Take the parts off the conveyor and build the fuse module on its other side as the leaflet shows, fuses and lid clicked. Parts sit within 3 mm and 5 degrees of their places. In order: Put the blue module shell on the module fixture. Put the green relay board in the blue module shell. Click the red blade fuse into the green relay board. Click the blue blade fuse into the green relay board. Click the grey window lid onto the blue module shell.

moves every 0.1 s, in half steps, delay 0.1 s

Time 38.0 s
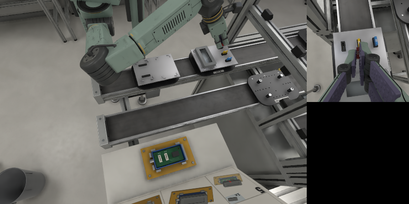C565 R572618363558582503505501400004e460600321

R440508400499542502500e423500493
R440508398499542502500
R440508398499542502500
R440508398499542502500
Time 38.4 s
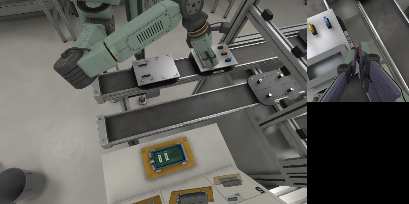C565 R559620341556582485474500403004e443600320

R440508400500542500500
R440508400500542500500
R438508399499542502500
R438508399499544502500e460494511
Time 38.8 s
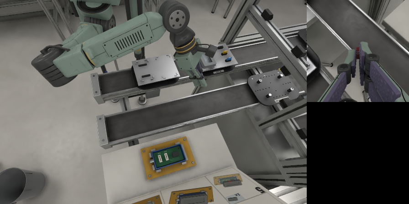C565 R545621318548582469445501416004e430599322

R440508400500542500500e467498509
R438508399500542500500e470498508
R437508398499542502500e475496508
R440506403499542502500
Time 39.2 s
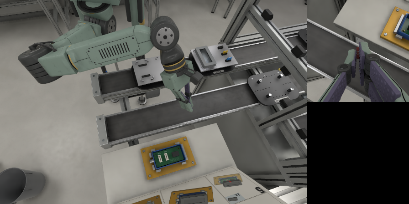C565 R532623296536582456422501438004e423599324

R443506406500540500500
R446506411500538500500
R455506426499532502500
R465504445499524502500
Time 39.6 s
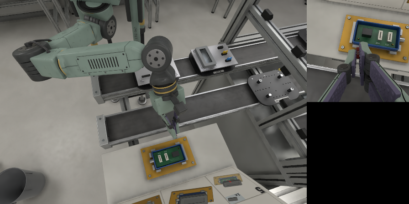C565 R520625276521583448407501463004e421598325

R477502465497516500500
R487502478497510500500
R493500489500504500500
hold
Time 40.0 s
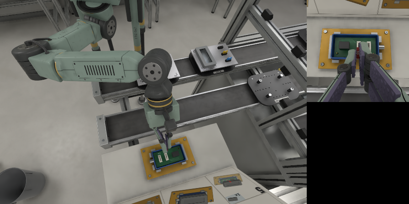C565 R515625269515582445404500474004e421597325

R500500500500500500500
hold
R503500500
R505506491
R507512482
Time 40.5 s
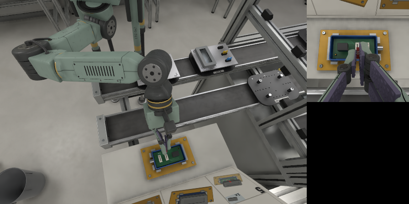C565 R515625268515582445404500474004e422598325

R508520478
R507526480498500499500
R505524488
R501522498
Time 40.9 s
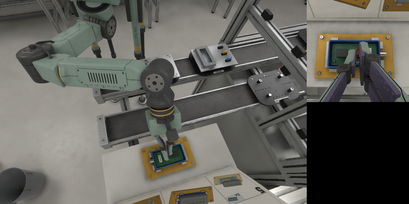C565 R517630264515582445404500474004e423600323

R499520502
R500518500
R500524500
R500528500
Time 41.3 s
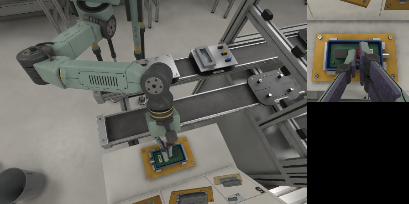C565 R517632264516581443403500474004e422601323

hold
R501518498
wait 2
R501514498
R501510498
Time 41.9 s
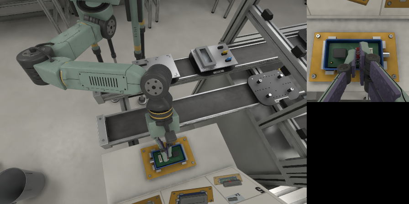C565 R517633264516581443404500474004e422602323

R501506498
R501504498503500500514
R501504498503500500504
R500502500
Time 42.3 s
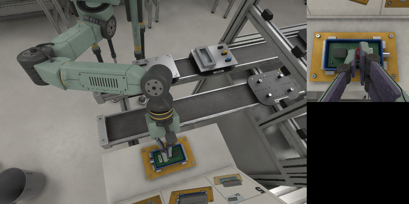C565 R517633264516582444404501474009e422602323

R500492500
R500472500
R502442501
R508422509500496500500
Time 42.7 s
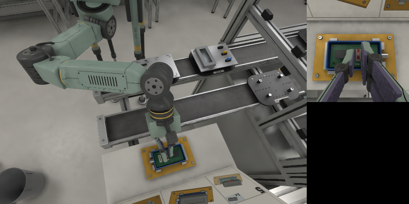C565 R517627264516582445404501474010e423599324

R529436540499480502500
R552460572499466502500
R565482593500456500500e507508495
R571496599500452500512
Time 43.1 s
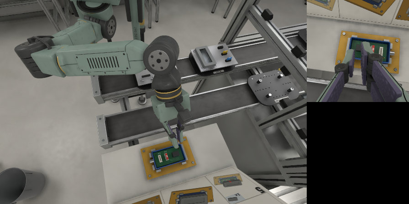C565 R525617275525582448410500457010e425595325

R573504600500450500500
R573504603501450498500
R572504604501450498500
R572504601500450500500
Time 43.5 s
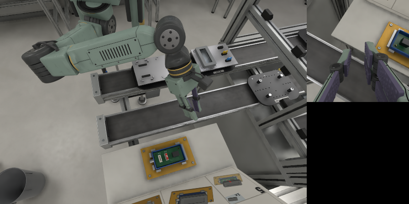C565 R542617299544581462434500425022e430598322

R573504603500450500500
R570504600503452500500e551522485
R569504599503452500500
R572504601501450498500
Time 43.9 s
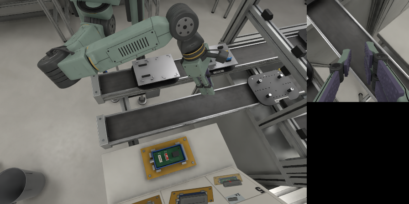C565 R557618322554582481466500406022e441602320

R570502600500452500500
R570502603500450500500
R565504593501454498500
R560504587501458498500
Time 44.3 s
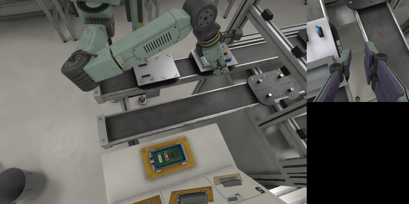C565 R572619344558582501502500400022e457604319

R551502573501464498500e567516507
R539500559500472500500e555516506
R526500540500480500500
R515500523501488498500
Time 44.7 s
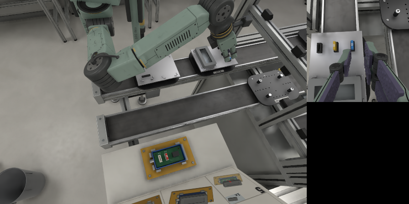C565 R581619357556582514524500403022e470606321

R507502511
hold
hold
hold
R507508501
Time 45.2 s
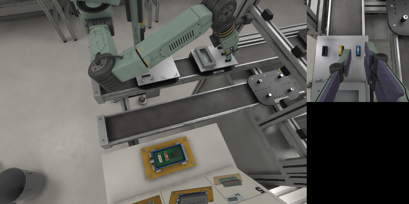C565 R582619359556581516526501403022e470607321

R516518503499500502500
R517530504
R513538503
R506534502
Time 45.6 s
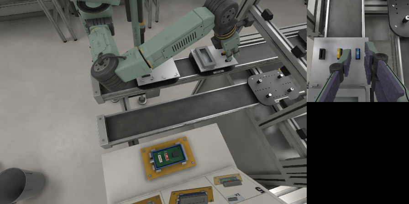C565 R585624359555582515526500403022e473609321

R503524500
hold
hold
hold
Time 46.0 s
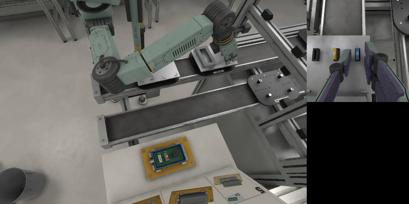C565 R586628359555582515526500403022e472610321

R500500500500500500478
hold
hold
hold
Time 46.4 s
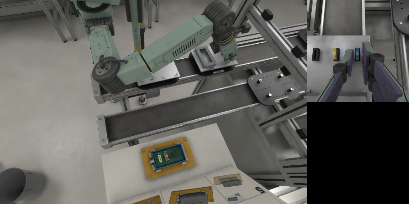C565 R586628359555582515526500403006e472610321

hold
hold
hold
hold
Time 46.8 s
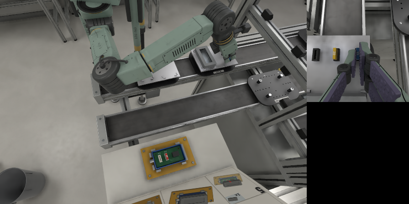C565 R586628359555582515526500403004e472610321

hold
hold
R500488500
R497472497
R491452489500506500500
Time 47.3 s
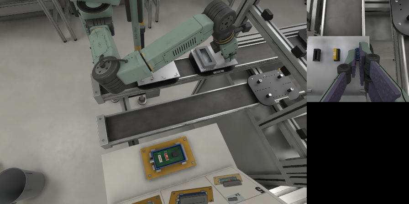C565 R585625359555582515526500403004e473609321

R479442475500514500500
R455464444500526500500
R433492418500540500500
R423508405500546500500
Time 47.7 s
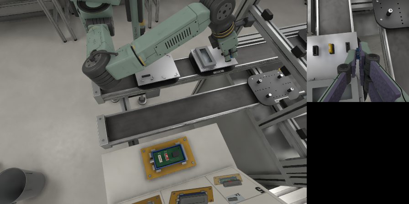C565 R576618348557582504507500400004e462603320

R422508403499546502500e413496492
R422508406499546502500
R425510409500546500500
R423510405500548500500
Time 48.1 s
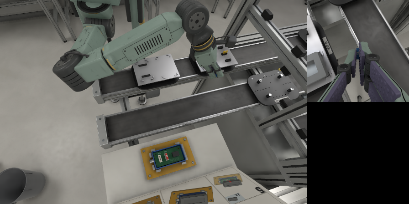C565 R559620327556581484472500404004e443603319

R423508405500546503500
R420508405500546503500
R420508405499548502500e444496511
R420510405499548502500
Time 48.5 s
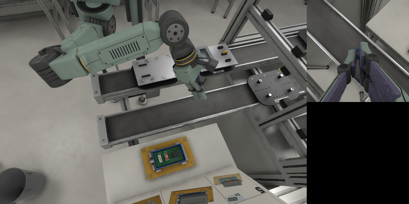C565 R542621306546582466441500419004e429601322

R422510406500546500500
R422508406500546500500
R423508408499546502500
R427508410499546502500
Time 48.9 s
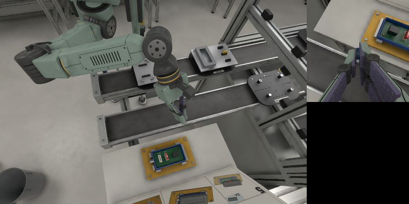C565 R527623288534582454419500441004e421600324

R432506420500542500500
R440506432500534500500
R452504445499528502500
R470504464499518502500
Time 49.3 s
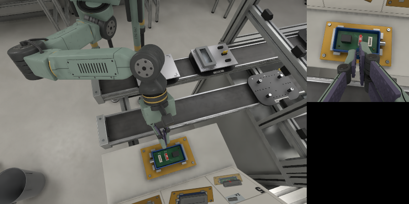C565 R512625270518582446405500469004e417598326

R482502477499512502500
R491500489
hold
hold
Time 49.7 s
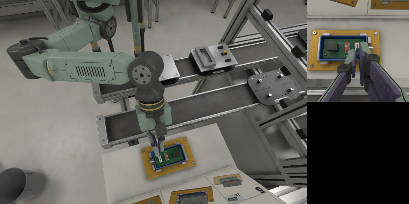C565 R510625267515582445404500474004e417598326

hold
R505506491
R508514481500500497500
R509522476
R507526480
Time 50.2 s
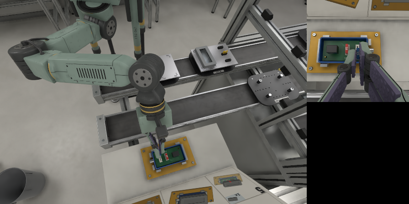C565 R511627265515582445403500474004e418600325

R505526488
R501522496
R500518500
R502520501
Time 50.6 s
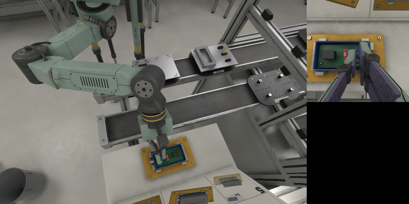C565 R511632262516581444404501474004e418602324

R502522501
R500524500
hold
hold
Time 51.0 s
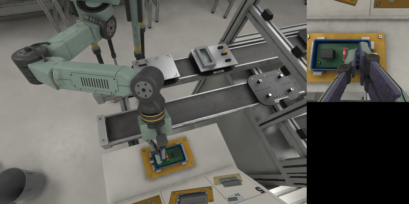C565 R511633262516581443404501474004e417602324

R501514498
R501510498
R501508498
R503504500503500500514
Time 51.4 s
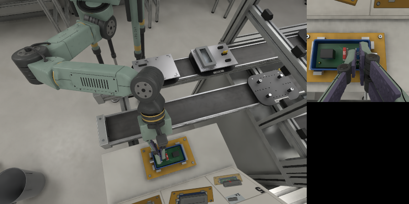C565 R511633262516581444404501474004e418602324

R502504501503500500504
R500502500
R498492499
R498476499
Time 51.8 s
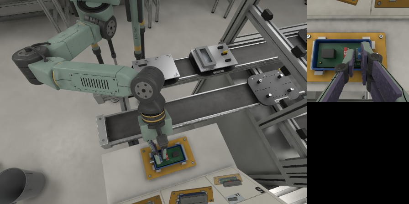C565 R512632262516582445404501474010e418602324

R502444501e509480505
R499424510500496500500e509474508
R490432546499478502500
R482454584497460500500
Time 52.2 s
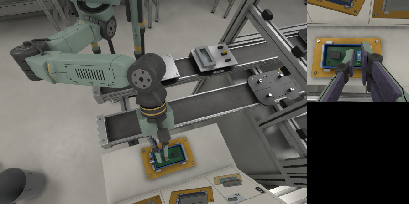C565 R511619267520582446406501467010e417598326

R477476606497448497500
R476492613498444499540
R476498616498442499540e427554522
R477498621500442497540e438562518
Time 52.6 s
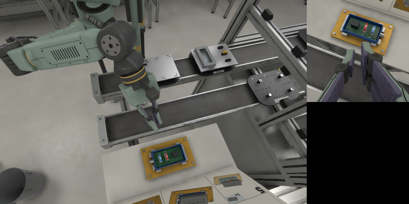C565 R506615291541580456426500432014e400605332

R475498620500442497540e450564516
R478500623500440497540
R493500621501442498540
R511502621501442498540
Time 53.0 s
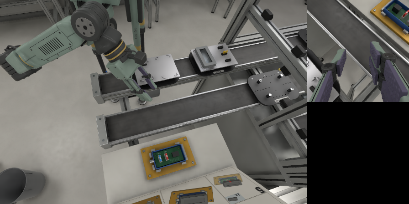C565 R502615317557578476461500408048e391617335

R536504613501446498540
R561508605501452498540
R584510586501462498540
R600512570501470498540e588484451
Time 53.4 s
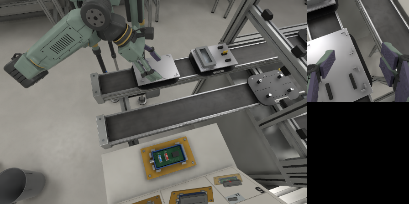C565 R513616339563578496494500400084e401618328

R606510557501476498533e597482453
R610510553501480498500
R613512552501482498500
R608512548501482496500
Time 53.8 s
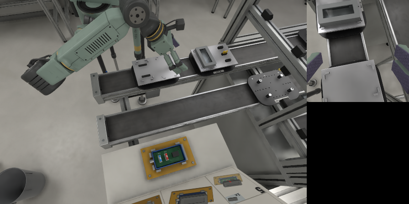C565 R537618351563578507510500401117e422612320

R604512547501482496500
R601510545501484498500
R583508535500488497500
R565506528500490497500e566504495
